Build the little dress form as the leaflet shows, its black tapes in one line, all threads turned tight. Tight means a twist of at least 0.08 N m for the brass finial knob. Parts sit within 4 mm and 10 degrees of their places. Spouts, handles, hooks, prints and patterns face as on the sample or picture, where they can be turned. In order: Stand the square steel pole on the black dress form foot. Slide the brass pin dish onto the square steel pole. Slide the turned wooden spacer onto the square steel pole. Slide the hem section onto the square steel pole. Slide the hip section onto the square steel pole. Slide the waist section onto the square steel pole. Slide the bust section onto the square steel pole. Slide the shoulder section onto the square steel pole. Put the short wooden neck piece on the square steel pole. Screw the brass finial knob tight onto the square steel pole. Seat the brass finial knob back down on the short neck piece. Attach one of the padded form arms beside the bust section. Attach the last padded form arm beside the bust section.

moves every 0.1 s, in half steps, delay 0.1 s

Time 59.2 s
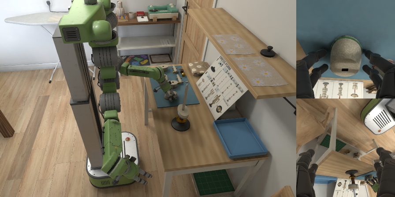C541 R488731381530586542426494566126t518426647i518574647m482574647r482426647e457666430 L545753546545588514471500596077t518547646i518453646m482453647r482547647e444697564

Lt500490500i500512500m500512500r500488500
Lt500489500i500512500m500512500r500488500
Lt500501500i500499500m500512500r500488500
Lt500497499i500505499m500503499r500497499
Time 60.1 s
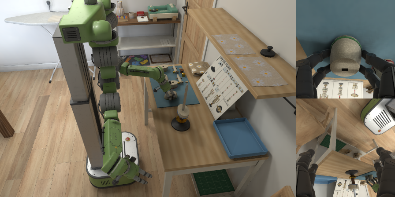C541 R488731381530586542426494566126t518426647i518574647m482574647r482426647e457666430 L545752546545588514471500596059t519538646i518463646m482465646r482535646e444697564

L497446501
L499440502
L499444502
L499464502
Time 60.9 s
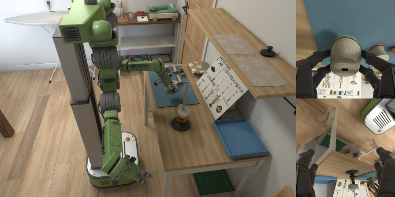C541 R488731381530586542426494566126t518426647i518574647m482574647r482426647e457666430 L545738546545588514471500596059t519538646i518463646m482465646r482535646e445694564

L510456474499520502500
L520428456499532502500
L526410445499544504500
L529396436497552503500
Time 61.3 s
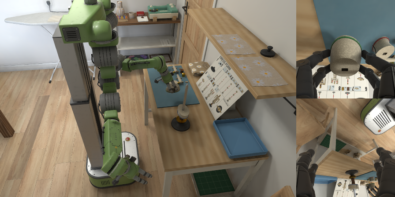C541 R488731381530586542426494566126t518426647i518574647m482574647r482426647e457666430 L547730540545589508484500599059t519538646i518463646m482465646r482535646e449692562

L529390434497554501500
L528386431498556499500
L525386433499558497500
L525386433497558497500
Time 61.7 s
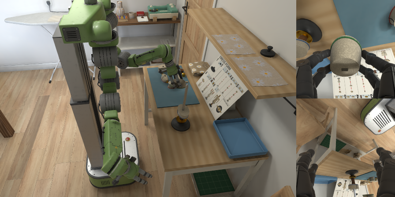C541 R488731381530586542426494566126t518426647i518574647m482574647r482426647e457666430 L554707526544589489523501597059t519538646i518463646m482465646r482535646e461684557

L525386433495558496500
L523386432495560496500
L520388431495562494500
L512394422495566494500
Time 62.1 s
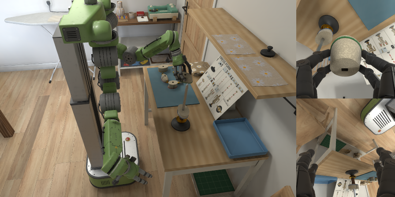C541 R488731381530586542426494566126t518426647i518574647m482574647r482426647e457666430 L559683510537588470562501579059t519538646i518463646m482465646r482535646e476671552

L503404411497570497500
L490430405501572498500
L481460406504566499500
L479496428504550499500
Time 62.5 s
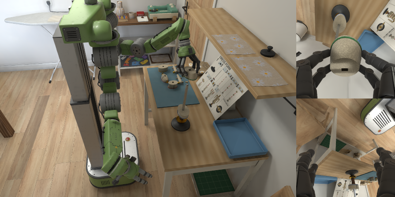C541 R488731381530586542426494566126t518426647i518574647m482574647r482426647e457666430 L560664491519587454592500539059t519538646i518463646m482465646r482535646e489653545

L482516457504532501500
L488518484502514501500
L494506498
hold
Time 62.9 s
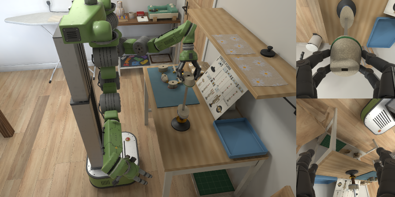C541 R488731381530586542426494566126t518426647i518574647m482574647r482426647e457666431 L557666480506589454599500513059t519538646i518463646m482465646r482535646e493648539

hold
L499508502498500499500
L500518500499500497500
L499526502
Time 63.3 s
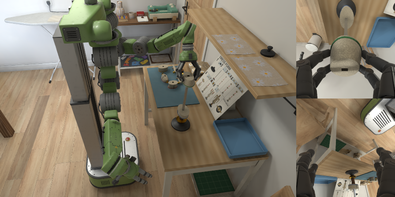C541 R488731381530586542426494566126t518426647i518574647m482574647r482426647e457666430 L557667480506588454599500514059t519538646i518463646m482465646r482535646e493650539

L497528503
L497532503
L497536503
L497550501
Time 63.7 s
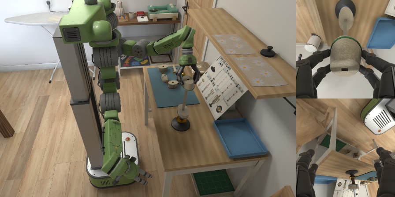C541 R488731381530586542426494566126t518426647i518574647m482574647r482426647e457666430 L557673480507588454599499514059t519538646i518463646m482465646r482535646e491654540

L497566501
L497578501
L497580503
L497580503
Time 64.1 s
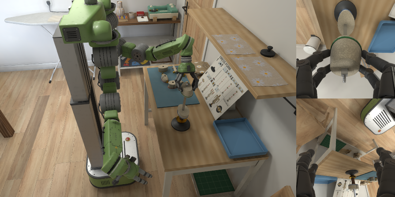C541 R488731381530586542426494566126t518426647i518574647m482574647r482426647e457666430 L557686480507588454599499514059t519538646i518463646m482465646r482535646e489662541

L497580503
L497578501
L497580501
L497576501
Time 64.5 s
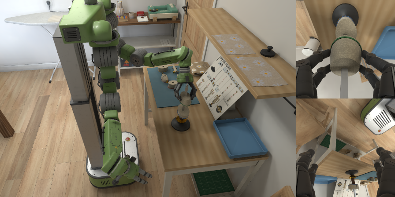C541 R488731381530586542426494566126t518426647i518574647m482574647r482426647e457666430 L557704480507588454599499514059t519538646i518463646m482465646r482535646e487671542

L497570501
L497556501
L497538503
L497518503
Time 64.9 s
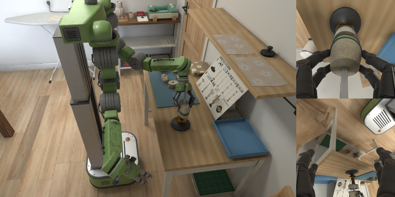C541 R488731381530586542426494566126t518426647i518574647m482574647r482426647e457666430 L557719480507588454599499514059t519538646i518463646m482465646r482535646e485677543

hold
hold
hold
Lt500493499i500511498m500509498r500491498
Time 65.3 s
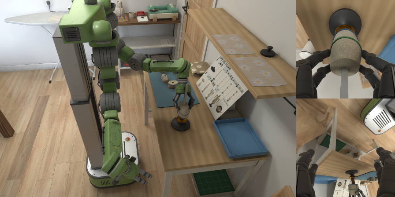C541 R488731381530586542426494566126t518426647i518574647m482574647r482426647e457666430 L557721480507588454599499514059t519538646i518463646m482465646r482535646e484678543

Lt500498500i500504500m500503500r500497500
Lt500501500i500499500m500499500r500501500
Lt500501500i500499500m500499500r500501500
Lt500502500i500498500m500498500r500502500
Lt500502500i500498500m500498500r500502500
Lt500506500i500494500m500492500r500507500
Lt500508500i500491500m500489500r500511500
Lt500506500i500493500
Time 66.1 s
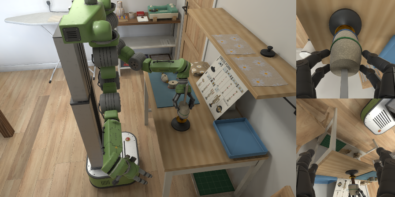C541 R488731381530586542426494566126t518426647i518574647m482574647r482426647e457666430 L557721480507588454599499514069t519544646i518458646m482459647r482540647e484678543

hold
hold
hold
L498496506t500502500i500497500m500498500r500502500
L495484522t500504500i500496500m500496500r500504500
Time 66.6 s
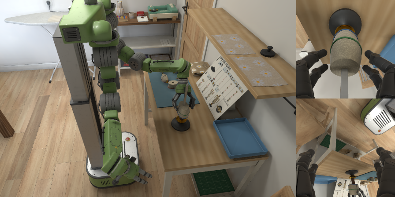C541 R488731381530586542426494566126t518426647i518574647m482574647r482426647e457666430 L557721480507588454599499514079t519548646i518453646m482452647r482548647e484678543

L491468541
L488454559t500502500
L486450571501494503500m500499500
L491462575505474506500
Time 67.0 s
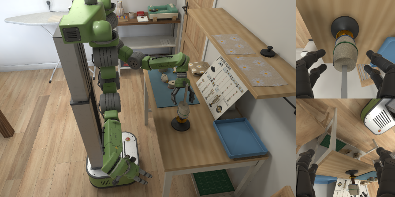C541 R488731381530586542425494566126t518426647i518574647m482574647r482426647e457666430 L556714489508588454599499514086t519551647i518449646m482449647r482551647e482679547

L496478572508452509500
L500494567509434511500
L502504561511424512500
L502510559512422510500
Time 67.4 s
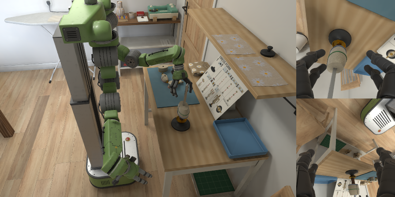C541 R488731381530586542425494566126t518426647i518574647m482574647r482426647e457666430 L556710504518591463587503550086t519551647i518449646m482449647r482551647e477679552

L502514559512422510500
L500516559510422507500
L500518559511420506500
L501522557512420502500
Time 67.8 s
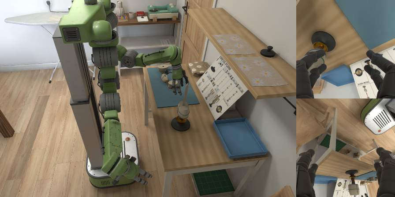C541 R488731381530586542425494566126t518426647i518574647m482574647r482426647e457666430 L557714517528595484546502589086t519551647i518449646m482449647r482551647e472680553

L499524556512420502500
L497524556511422499500
L499524556511422497500
L498526558511420497500
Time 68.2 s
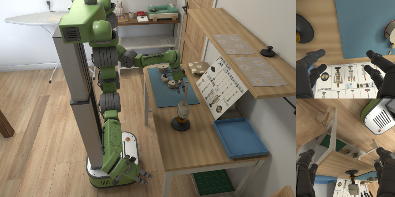C541 R488731381530586542426494566126t518426647i518574647m482574647r482426647e457666430 L557719529529595508489495599086t519551647i518449646m482449647r482551647e470680553

L498526558512420495500
L498528558511420493500
L498528560511422491500e523498495
L495528561512422489500e526496496
